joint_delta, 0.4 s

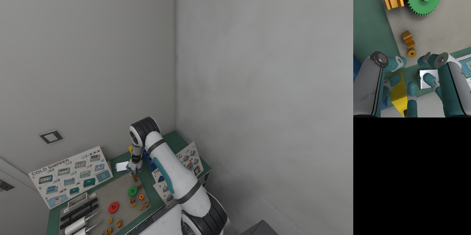R joints -9 56 98 42 16 -55, 630 144 114, 19 22 -96, 88 39 27, 42, tips 0 -29 146, 28 -9 146, 17 23 147, -17 23 146, -28 -9 147. Torso joints 872. Base. Camera 16 140 1033, 67 -44 -60, -55 -83 0

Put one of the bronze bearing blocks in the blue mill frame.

R455542459242533748501t500500500i500500500m500500500r500500500l500500500 B500500500
